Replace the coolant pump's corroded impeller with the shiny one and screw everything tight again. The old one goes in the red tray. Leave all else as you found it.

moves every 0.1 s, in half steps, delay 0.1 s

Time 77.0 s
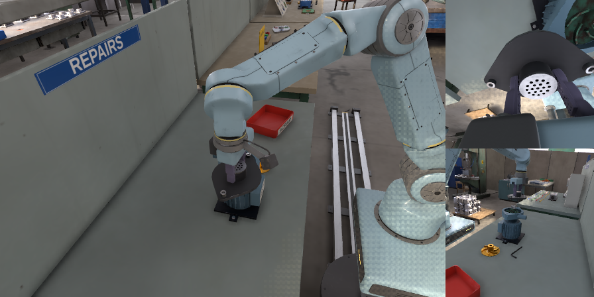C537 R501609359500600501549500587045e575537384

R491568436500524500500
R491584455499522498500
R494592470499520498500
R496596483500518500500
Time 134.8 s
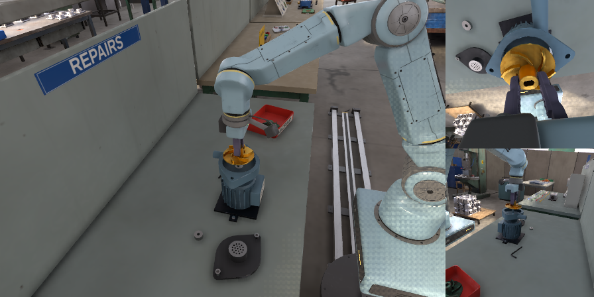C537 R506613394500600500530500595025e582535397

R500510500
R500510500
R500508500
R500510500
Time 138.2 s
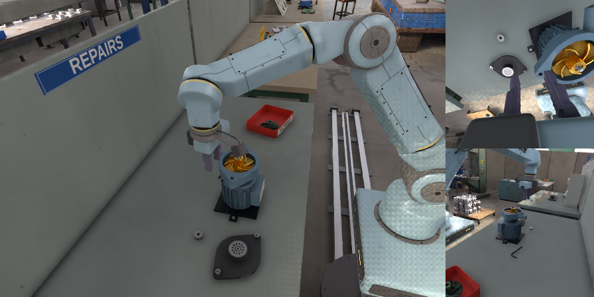C537 R484611373500600500549500587034e561547387

R461588464500522500500
R472598476500520500500e455544494
R477602480500520500500e457544498
R479600483500520500500e459544494
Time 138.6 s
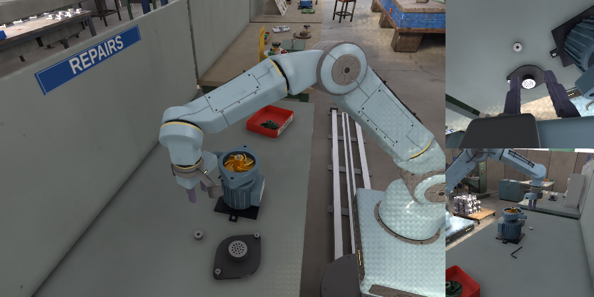C537 R476631366500600500563500578034e550557385

R480594482500518500500
R486574490500514500500
R493552497
R499526498499502503500
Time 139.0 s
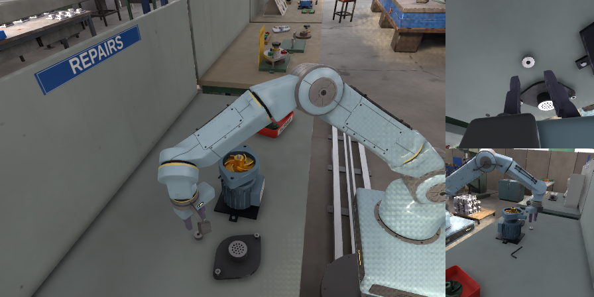C537 R472649363500600500572500569034e543565383

hold
R500498500500500500500
R500500500
R500504500
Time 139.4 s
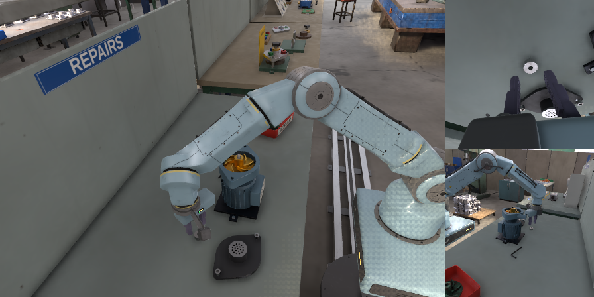C537 R472651363499600500572500569034e543566383

R503514501
R503526501
R503530501
R500528500
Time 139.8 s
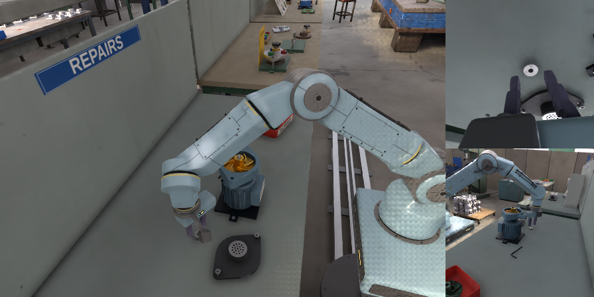C537 R473655363500600500572500569034e542567383

R500526500
R501524502
R503516505
R506506505
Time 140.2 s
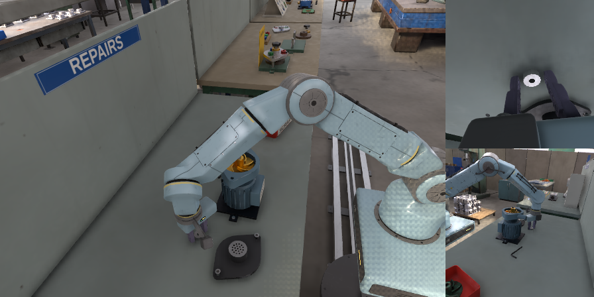C537 R473660363500600500572500569034e540569383

R505500504
hold
hold
R500500500499500498476
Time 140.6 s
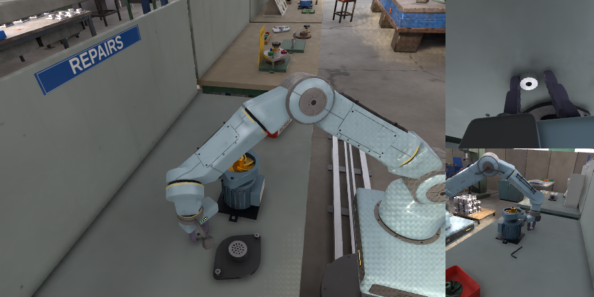C537 R473661363500600500572500569034e541569383

hold
hold
hold
hold
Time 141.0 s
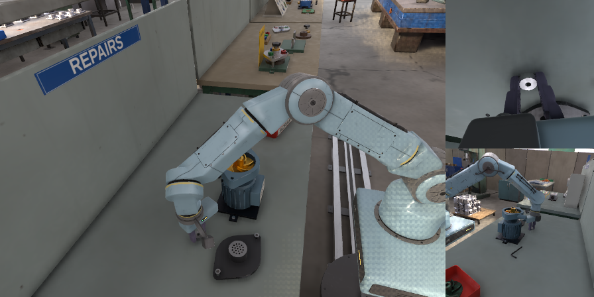C537 R473661364500600500572500569022e541569383

hold
R500498500
R500488500
R500478500
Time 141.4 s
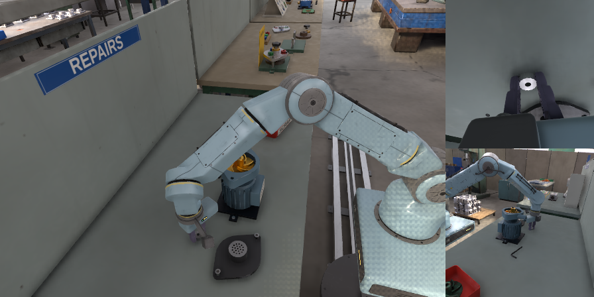C537 R473660364500600500572500569022e541569383

R500476500
R500480500
hold
R500496500
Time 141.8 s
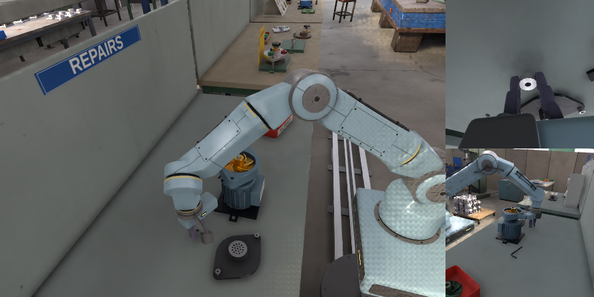C537 R474656363500600500572500569022e542567383

hold
hold
R502472499501474502500
R503442498501446502500
R508418497501428502500
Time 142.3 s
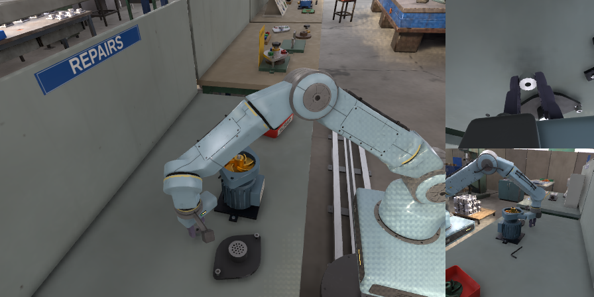C537 R474651363500600500562500578022e544564384

R508408497500416500500
R510404500500412500500e527474525
R511408502500412500500e525478529
R516416509501412502500
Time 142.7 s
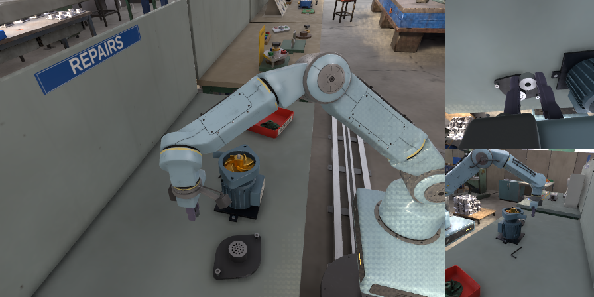C537 R476632363500600500504500600022e550558389

R524426518499412503500
R530436526500412500500
R537448537500410500500
R546458546500408500500
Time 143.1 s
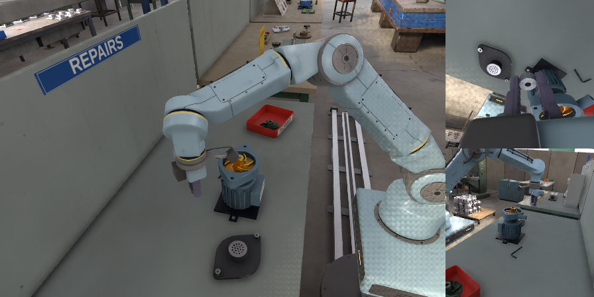C537 R481616367500600500441500580022e558551395

R554470558500408500500e555470552
R561482565500406500500e562470559
R567490573498406501500e570470557
R569494577498408501500e572472553
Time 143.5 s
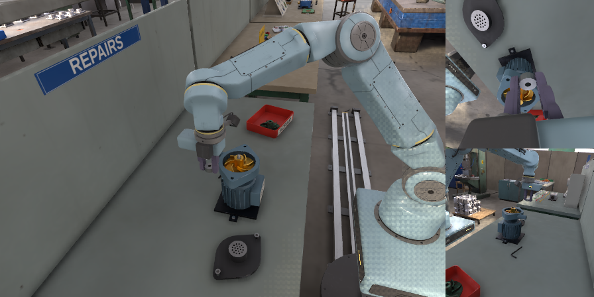C537 R494610380500600500403500523022e572544407

R566498576501412502500e570478549
R555502567501424502500
R544508550500440500500
R524520528500464500500
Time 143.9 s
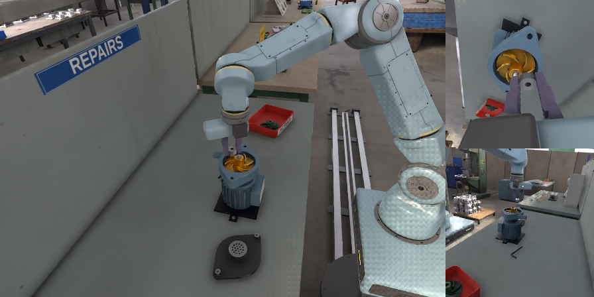C537 R507611396500600500407500463022e585540416

R508528512500486500500
R499522503
R500508500
hold
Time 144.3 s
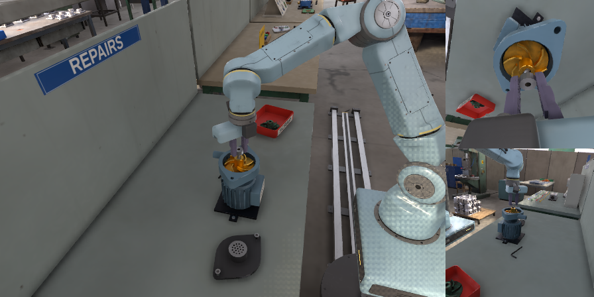C537 R509615398500600500412500453022e585541418

hold
R500504500
R500510500
R500512500
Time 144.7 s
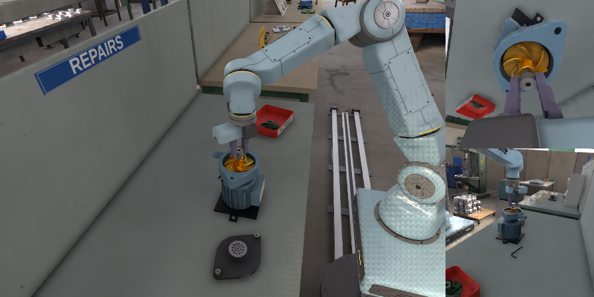C537 R509616398500600500412500453022e585541418

R500510500
R500506500
R500502500
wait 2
R501502497500522500500
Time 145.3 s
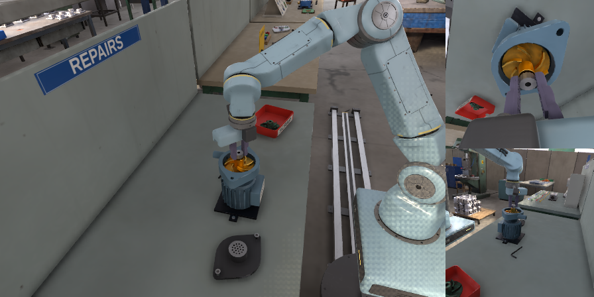C537 R509617398500600500412500453022e584541418

R502502496500550500500
R503504493499576498500
R502504492499592498500
R499504491501602497500e498490472
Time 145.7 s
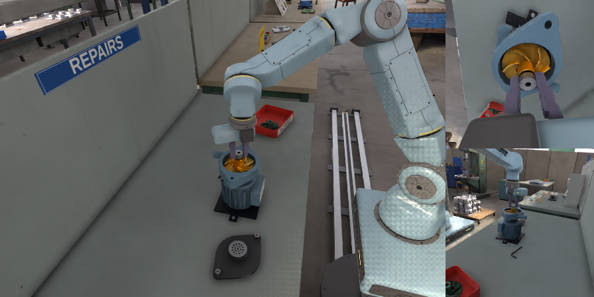C537 R509617397500600500400499494022e584539413

R499504491501606497500e496492473
R497504492499608498500
R497504492499608498500
R496504493498608497500
